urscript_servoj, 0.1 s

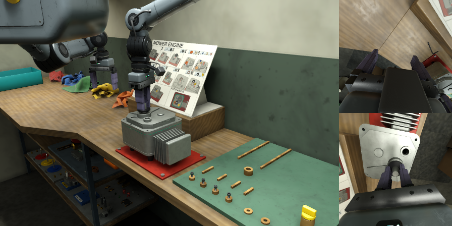R joints 87 17 -113 105 -68 -9 95, 386 -58 192, 0 0 -100, -99 15 1, 25. L joints 40 -7 25 59 -78 -111 61, 591 229 193, 0 0 -100, 0 -100 0, 94. Torso joints 657. Base. Camera -512 -499 521, 88 34 -34, 34 -94 -4
servoj([1.5111, 0.3045, -1.9651, 1.8381, -1.1823, -0.1562, 1.6665]) # right
rq_move(186) # right
servoj([0.7049, -0.1195, 0.4370, 1.0257, -1.3572, -1.9440, 1.0681]) # left
rq_move(0) # left
set_torso([0.657])
set_base([0.000, 0.000, 0.0000])

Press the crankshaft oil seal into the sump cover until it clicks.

servoj([1.4908, 0.3006, -1.9764, 1.8230, -1.1685, -0.1722, 1.6554]) # right
rq_move(187) # right
servoj([0.7036, -0.1216, 0.4409, 1.0289, -1.3583, -1.9480, 1.0664]) # left
set_base([0.000, 0.000, -0.0002])
